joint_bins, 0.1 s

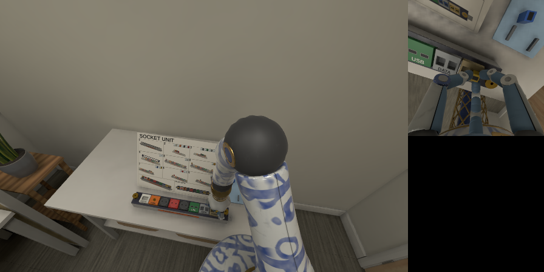R joints -39 28 -10 137 16 15 112, 332 153 69, 2 0 -100, -12 -99 0, 12, tips 0 -14 145, 13 8 145, -11 7 145. Torso joints 582. Base. Camera 21 165 811, 72 12 -69, 16 -99 0

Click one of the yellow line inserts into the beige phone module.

127 126 127 128 127 130 129 0 128 128 128 128 128 128 128 128 128 128 128 128 128
